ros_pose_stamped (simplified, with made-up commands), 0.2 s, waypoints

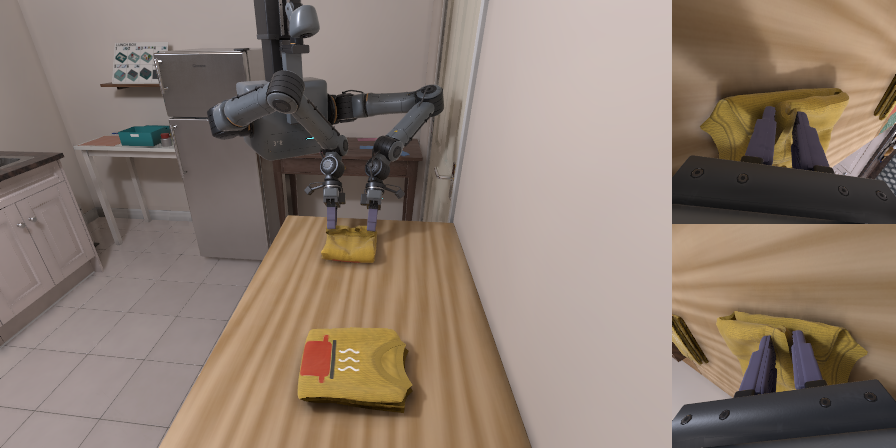R 405 -11 47, 52 -30 -80, -66 46 -60, 22. L 483 100 47, 46 -39 -80, 65 -46 60, 22. Base. Camera 1354 -482 624, -78 40 -47, 46 89 -2
right_pose: {position: {x: 0.4054, y: -0.0109, z: 0.0474}, orientation: {x: -0.445, y: 0.838, z: -0.266, w: 0.170}}
right_gripper: {position: 0.0223}
left_pose: {position: {x: 0.4831, y: 0.0996, z: 0.0469}, orientation: {x: 0.845, y: 0.430, z: 0.126, w: 0.293}}
left_gripper: {position: 0.0222}
base: {forward: 0.0000, left: 0.0000, turn_left: 0.000}

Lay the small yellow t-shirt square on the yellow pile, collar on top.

right_pose: {position: {x: 0.3996, y: -0.0066, z: 0.0444}, orientation: {x: -0.445, y: 0.838, z: -0.267, w: 0.170}}
left_pose: {position: {x: 0.4773, y: 0.1039, z: 0.0449}, orientation: {x: 0.845, y: 0.430, z: 0.126, w: 0.293}}
base: {forward: 0.0001, left: -0.0001, turn_left: 0.000}
